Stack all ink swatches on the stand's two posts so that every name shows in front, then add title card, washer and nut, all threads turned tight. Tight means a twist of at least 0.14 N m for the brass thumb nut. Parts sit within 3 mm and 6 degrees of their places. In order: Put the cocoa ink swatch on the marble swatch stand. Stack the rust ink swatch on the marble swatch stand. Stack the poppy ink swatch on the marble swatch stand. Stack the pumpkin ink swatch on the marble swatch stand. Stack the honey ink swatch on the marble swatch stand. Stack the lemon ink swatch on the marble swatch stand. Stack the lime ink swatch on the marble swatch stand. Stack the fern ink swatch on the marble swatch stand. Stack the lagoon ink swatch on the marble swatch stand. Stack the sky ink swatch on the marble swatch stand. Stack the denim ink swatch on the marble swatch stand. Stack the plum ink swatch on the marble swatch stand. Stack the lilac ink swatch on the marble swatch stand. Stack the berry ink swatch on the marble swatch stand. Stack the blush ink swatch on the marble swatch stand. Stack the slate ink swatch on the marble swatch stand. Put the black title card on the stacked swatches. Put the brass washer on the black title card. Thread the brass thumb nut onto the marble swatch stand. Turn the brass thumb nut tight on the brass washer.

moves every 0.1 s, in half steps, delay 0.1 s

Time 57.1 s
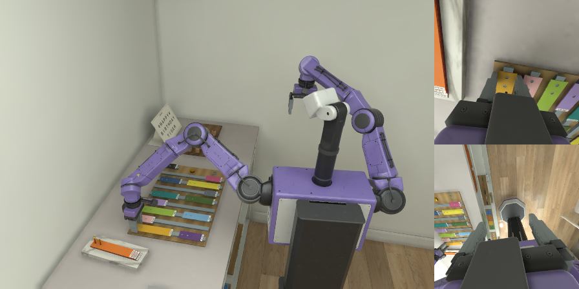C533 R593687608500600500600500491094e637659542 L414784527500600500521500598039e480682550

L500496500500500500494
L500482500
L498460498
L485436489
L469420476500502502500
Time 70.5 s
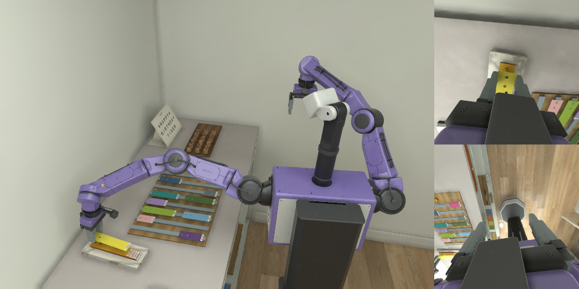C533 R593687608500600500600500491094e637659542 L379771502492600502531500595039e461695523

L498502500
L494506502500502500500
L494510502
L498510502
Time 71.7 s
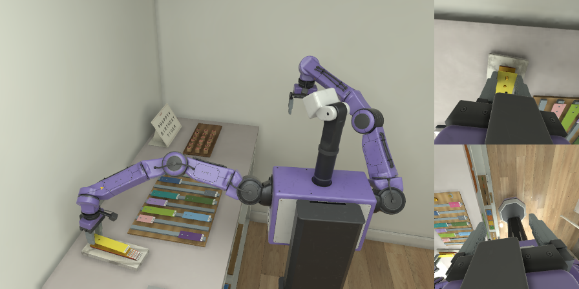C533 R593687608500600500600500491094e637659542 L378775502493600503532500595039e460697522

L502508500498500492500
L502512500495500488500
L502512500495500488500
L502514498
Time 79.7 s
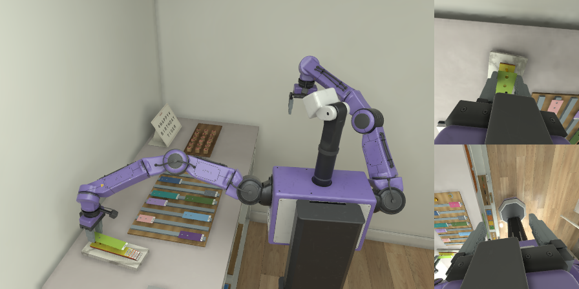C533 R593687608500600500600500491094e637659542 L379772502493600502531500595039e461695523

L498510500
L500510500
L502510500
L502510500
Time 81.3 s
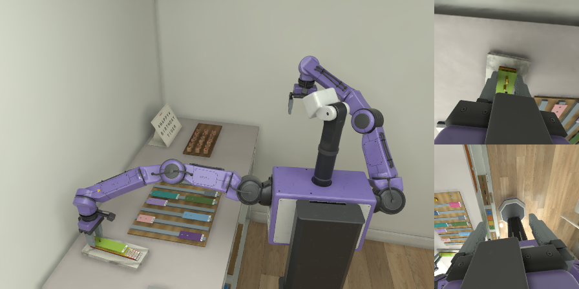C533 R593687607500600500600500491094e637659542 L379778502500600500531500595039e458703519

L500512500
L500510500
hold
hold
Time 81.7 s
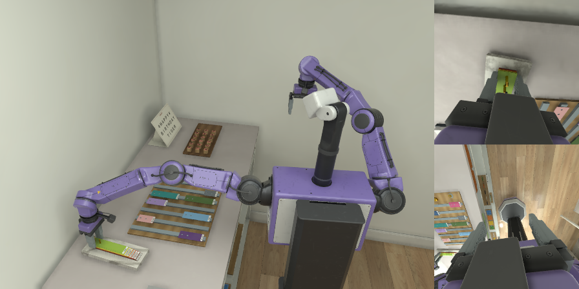C533 R593687608500600500600500491094e637659542 L379780502500600500531500595039e458704518

hold
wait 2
L500500500500500500510
L500500500500500500508
hold
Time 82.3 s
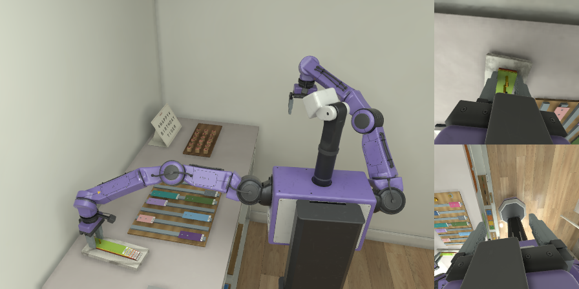C533 R593687608500600500600500491094e637659542 L379780502500600500531500595039e458704518

hold
L500490500
L500470500
L506450504
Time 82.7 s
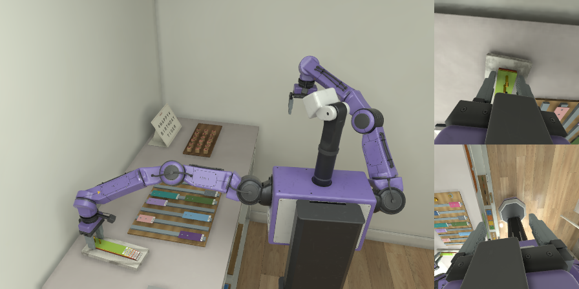C533 R593687608500600500600500491094e637659542 L379780502500600500531500595047e458704518

L519438513
L540442530
L567458555500498500500e548414582
L590476576
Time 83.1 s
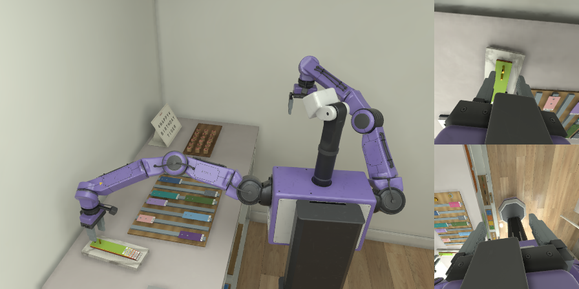C533 R593687607500600500600500491094e637659542 L382770505500600501531500595047e461696522

L604492587498496500500
L611498591498496498500
L611500589500496498500
L611500589500496498500
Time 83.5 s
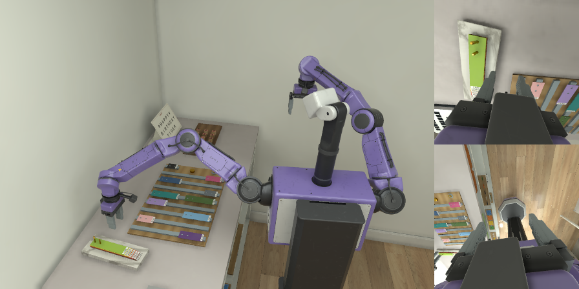C533 R593687608500600500600500491094e637659542 L399768519499600500529500596047e472682539

L611500589500496498500
L611500589500494498500e591462563
L609500589e593468557
L609500589500494498500e597472551
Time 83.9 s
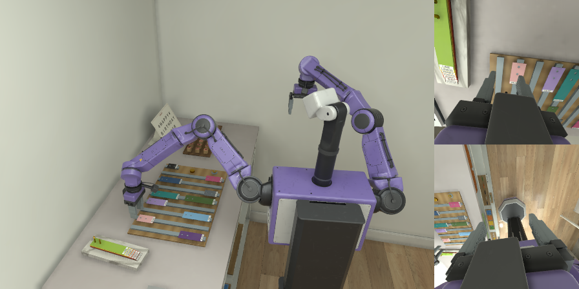C533 R593687607500600500600500491094e637659542 L415768532499600500527500596047e487673550

L609500589e598476543
L609500589502494498500e600478535
L609500589
L607500591502494498500
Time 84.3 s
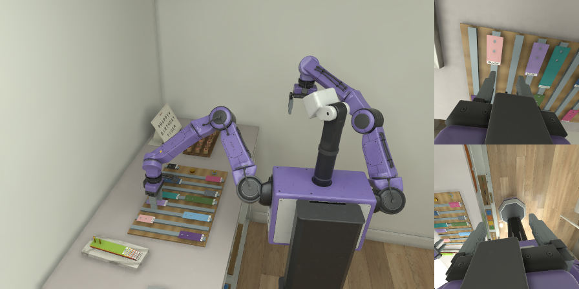C533 R593687608500600500600500491094e637659542 L433768547499600500524500597047e504669559

L607502591
L607508591500496500500e599498517
L607518589500496500500e593506517
L594532579e575514516
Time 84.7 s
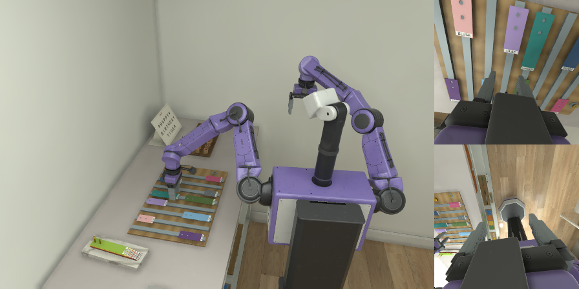C533 R593687607500600500600500491094e637659542 L454769564499600500522500598047e521667562

L573548560e543520516
L546554540e515522517
L523548519e497518514
L508532508e491512510
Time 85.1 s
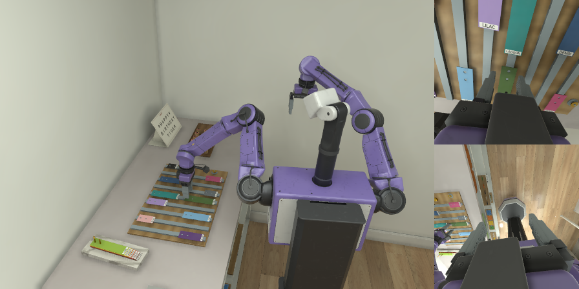C533 R593687608500600500600500491094e637659542 L466777574499600499521501598047e531670565

L502516502e492506504
hold
L500500500
hold
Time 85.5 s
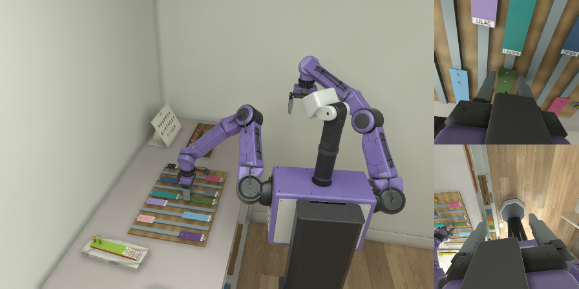C533 R593687608500600500600500491094e637659542 L466780575500600500520500598047e530671567

hold
L500510500
L500518500
L500524500
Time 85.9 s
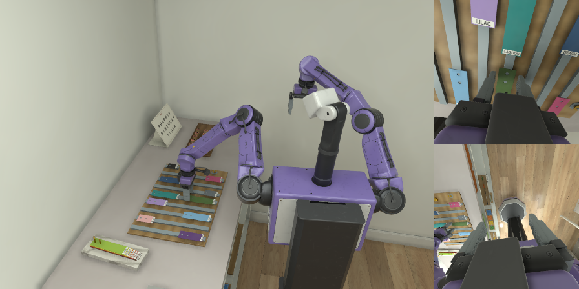C533 R593687608500600500600500491094e637659542 L466781575500600500521500598047e530671567

L500522500
L500516500
hold
hold
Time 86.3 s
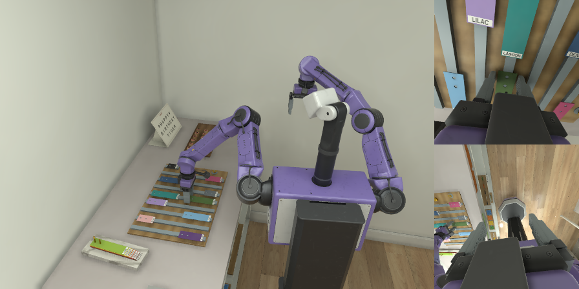C533 R593687608500600500600500491094e637659542 L466784575500600500520500598047e528673568

hold
L500498500500500500487
hold
hold
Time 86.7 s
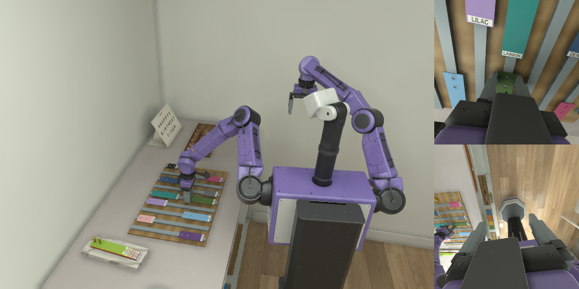C533 R593687608500600500600500491094e637659542 L466784575500600500520500598039e528673568

hold
L500496500500500500494
L500478500
L496454496
L479426481e513470477
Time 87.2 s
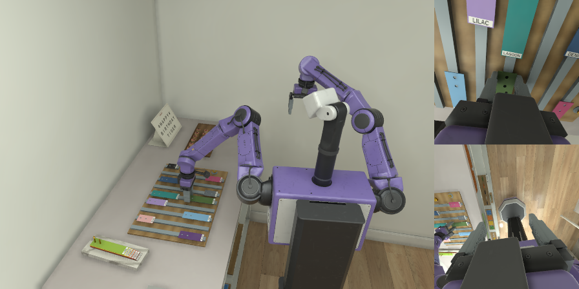C533 R593687608500600500600500491094e637659542 L466783575500600500521500598039e528672567

L456414460e499468474
L429428438500502500500e467474478
L406454421500502502500e435484481
L393480411500504502500e411496486
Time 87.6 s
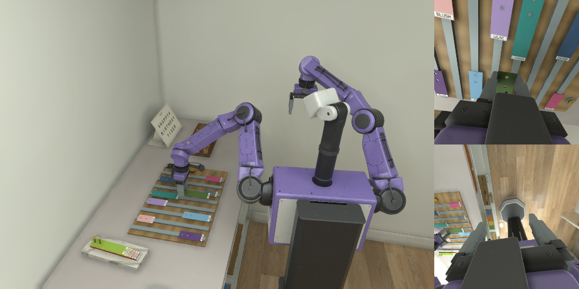C533 R593687607500600500600500491094e637659542 L458769568500600501521500598039e529667563

L387494408500504504500e403504485
L389500405500504504500e399510481
L389500405500504504500e399514475
L389500405500504504500e398518469
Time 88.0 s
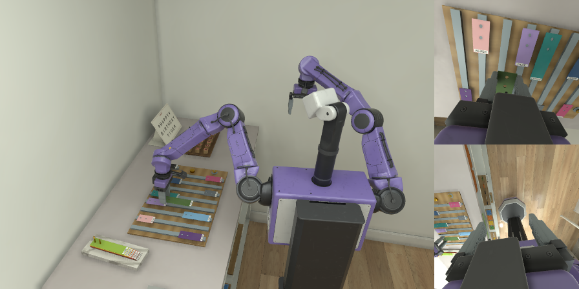C533 R593687608500600500600500491094e637659542 L439768552499600501523499597039e513667560

L389500405500506506500e400520463
L387500406e402524457
L387500406500506506500e403528451
L387500406e405534445
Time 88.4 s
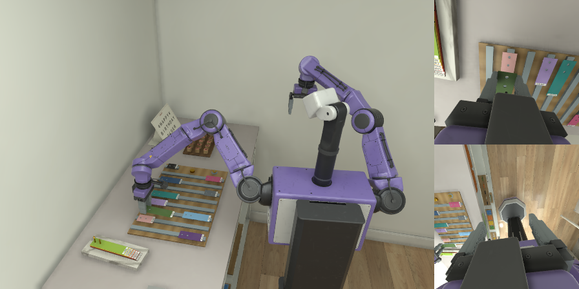C533 R593687608500600500600500491094e637659542 L421768536497600502526499597039e495670554

L389500407500506506500e409540439
L389500407e413546434
L387500408500504506500
L387500408500504506500
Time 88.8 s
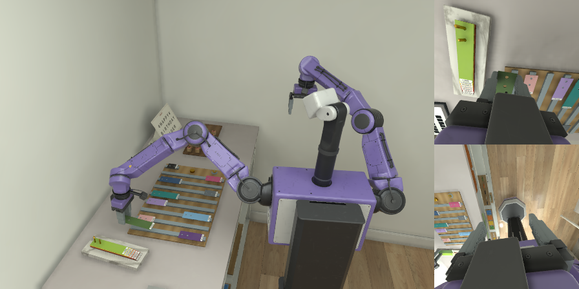C533 R593687608500600500600500491094e637659542 L402768520495600502529500596039e479676544

L389502409
L402504419
L419510434500502504500
L448516459
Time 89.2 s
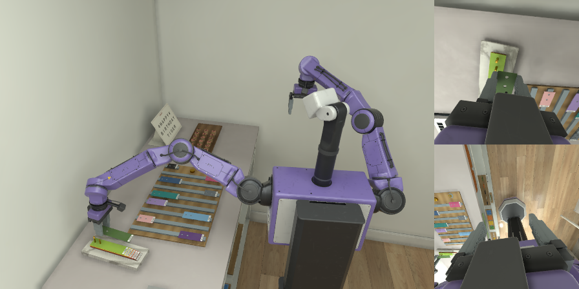C533 R593687607500600500600500491094e637659542 L384768505494600502530500595039e466687530

L473520481
L492514496
hold
hold
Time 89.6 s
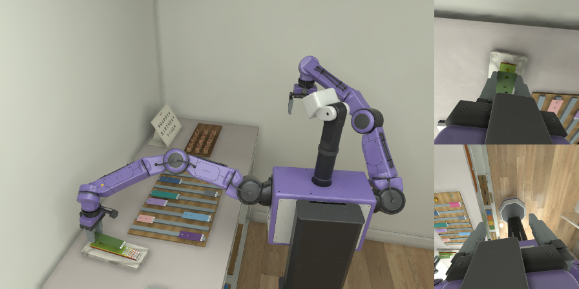C533 R593687608500600500600500491094e637659542 L379771501492600502531500595039e461694523

hold
hold
L498502500
L496506502
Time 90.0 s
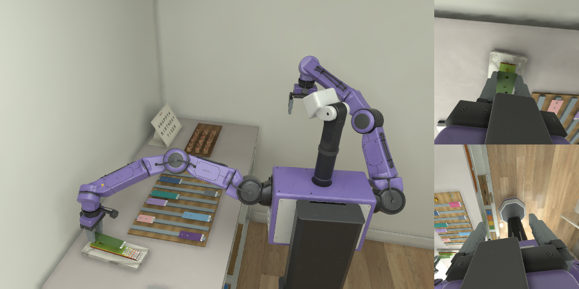C533 R593687607500600500600500491094e637659542 L379771502492600502531500595039e461694523

L494510502
L496510502
L500510500
L502510500500502500500
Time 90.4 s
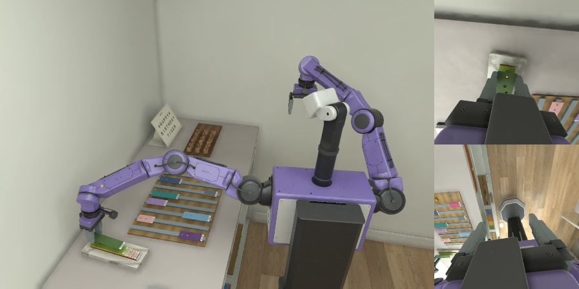C533 R593687608500600500600500491094e637659542 L379773502492600502531500595039e461696523

L502510500
L500510500
L498508500
hold
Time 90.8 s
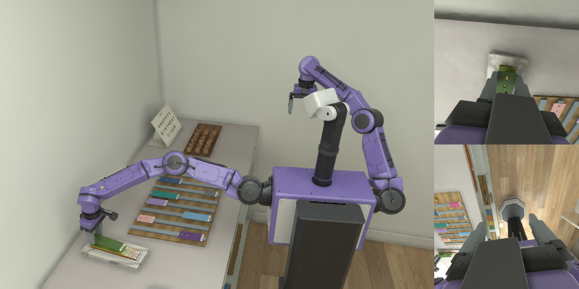C533 R593687608500600500600500491094e637659542 L379775502492600502532500595039e461696522

L496500502
L498502500500500498500
L500504500500500494500
L502508500497500490500
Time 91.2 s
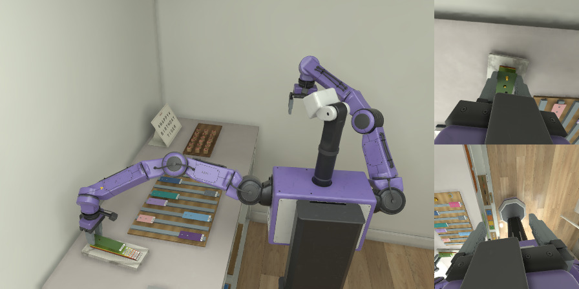C533 R593687607500600500600500491094e637659542 L378775502493600502532500595039e460697522

L502512500497500488500
L502512500496500490500
L502510500498500494500
L502510500
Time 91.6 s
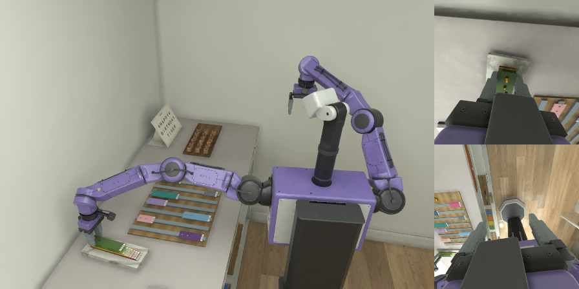C533 R593687608500600500600500491094e637659542 L378777502499600501532500595039e459702519

L502510500
L500510500
L500510500
L500510500
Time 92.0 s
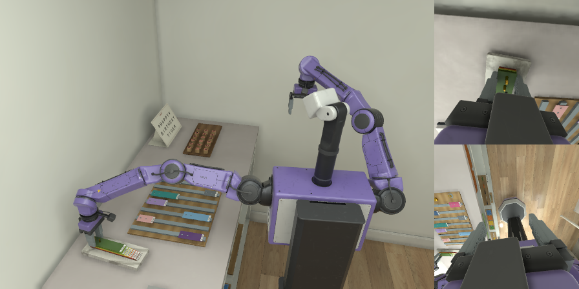C533 R593687608500600500600500491094e637659542 L379779502500600500532500595039e458703519

hold
hold
hold
L500498498500500500510
L500498498500500500508
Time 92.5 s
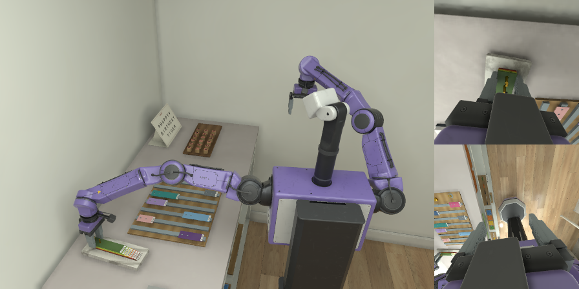C533 R593687608500600500600500491094e637659542 L379780502500600500532500595039e458704518

hold
hold
L502498502
L502480500
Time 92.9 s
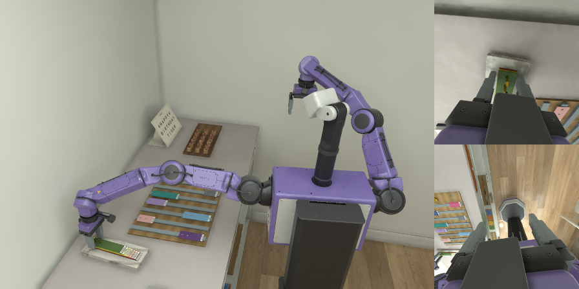C533 R593687608500600500600500491094e637659542 L378780502500600500532500595047e458704518

L502458502
L509442516
L520442535500498500500
L539454566
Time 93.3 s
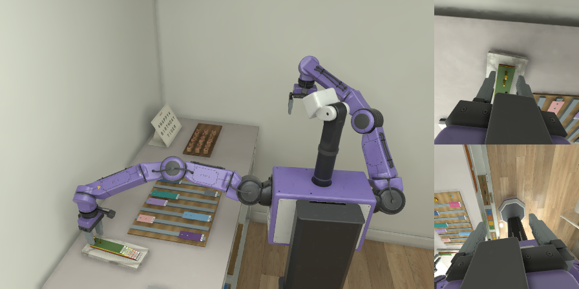C533 R593687607500600500600500491094e637659542 L379773503500600500532500595047e459701520

L557472595500496500500
L568486617500496500500e555432591
L574496624500496498500e559446591
L574500624500496498500
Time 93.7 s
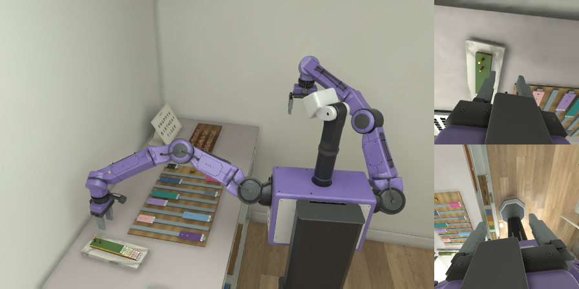C533 R593687608500600500600500491094e637659542 L388768519499600500529500596047e466688531

L574500624500494498500
L572500623500494498500
L572498623500494498500
L572500623500494498500e565482561
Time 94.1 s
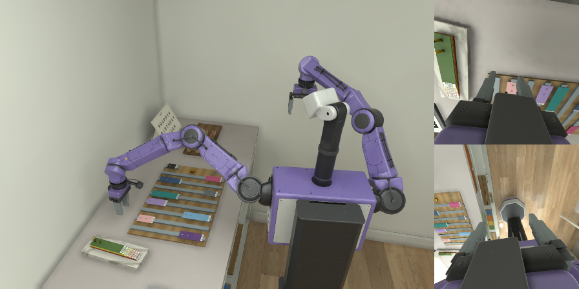C533 R593687607500600500600500491094e637659542 L400768540500600500527500596047e476681545

L572500625502494500500e565486559
L574502622502494500500e565492555
L572504623502494500500
L572512621500494500500
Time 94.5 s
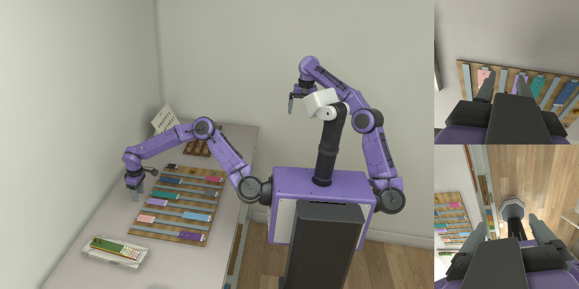C533 R593687608500600500600500491094e637659542 L411769558500600500524500597047e488678555

L568522617
L557540597500496498500
L542554570
L522554539e505530522
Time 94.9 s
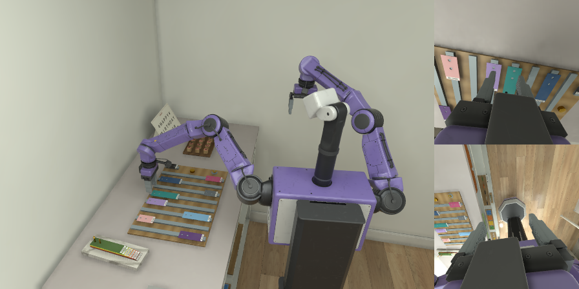C533 R593687608500600500600500491094e637659542 L424773580500600499520501598047e497680563

L509542516e501524514
L502522504
hold
hold
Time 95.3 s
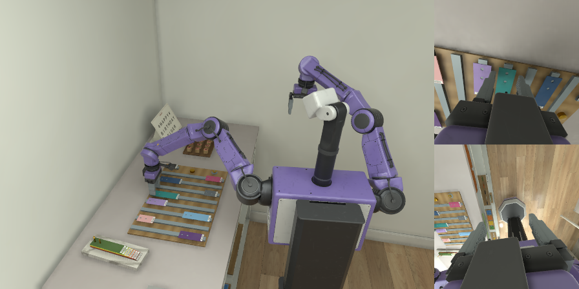C533 R593687608500600500600500491094e637659542 L425780583500600500520500598047e497684566

hold
hold
L500510498
L500518498
L500524500
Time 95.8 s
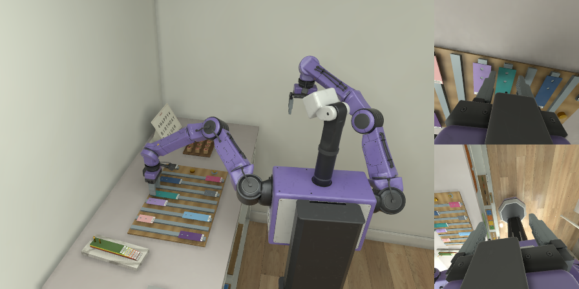C533 R593687608500600500600500491094e637659542 L426780583500600500520500598047e497684566

L500522500
hold
hold
hold
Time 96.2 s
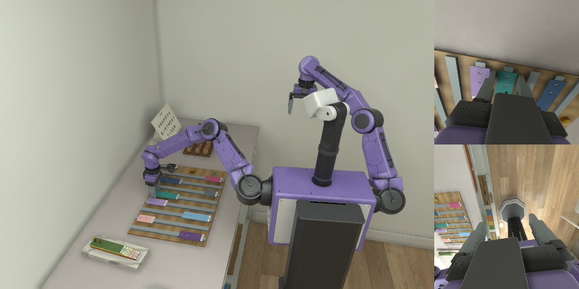C533 R593687608500600500600500491094e637659542 L426784583500600500520500598047e496686566

L500500500500500500487
hold
hold
hold
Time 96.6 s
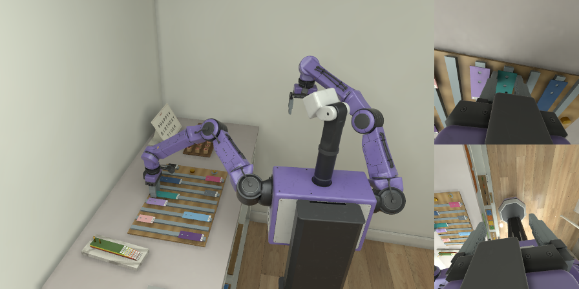C533 R593687608500600500600500491094e637659542 L426784583500600500520500598039e496686566

L502496500500500500494
L500480500
L498458496
L489430479
L476416455500502502500
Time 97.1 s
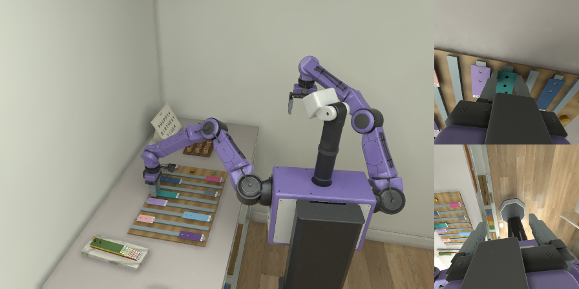C533 R593687608500600500600500491094e637659542 L425782583500600500520500598039e496685565

L460426424e488462469
L445450403500504502500e472476465
L436476389500504502500e458490464
L432490385500504502500e450496460
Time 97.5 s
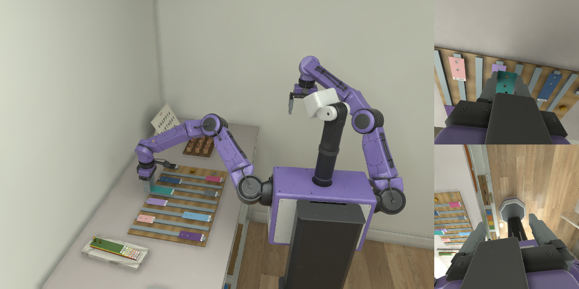C533 R593687607500600500600500491094e637659542 L420769573499600500521500598039e495678561

L434498381500504504500e446500457
L434500381500506504500e446504453
L434500381500506506500e443508449
L434500381500506506500e443514447
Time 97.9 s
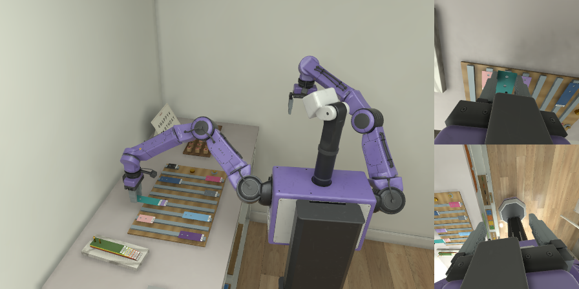C533 R593687608500600500600500491094e637659542 L408768553498600501524500597039e486678553

L432500381500506504500e443518443
L432500383500506504500e443524441
L432500383500506504500e443528437
L434500383500504506500e445534437
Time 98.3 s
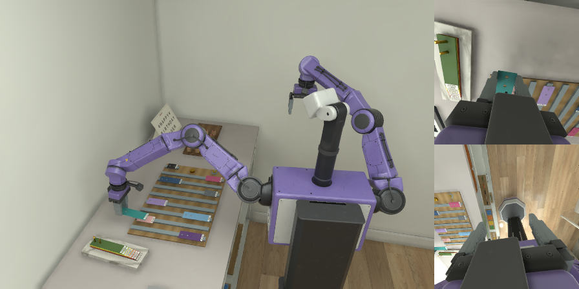C533 R593687608500600500600500491094e637659542 L397768533496600502528500596039e476680543

L434500381500504504500
L436500385500504504500
L443504397
L452508416500502504500
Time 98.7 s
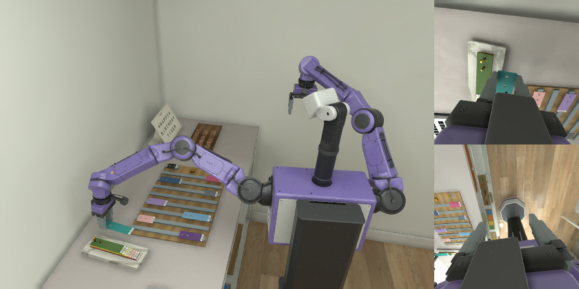C533 R593687608500600500600500491094e637659542 L386768513494600502530500595039e466687531

L469516447
L487518477
L498514494
hold
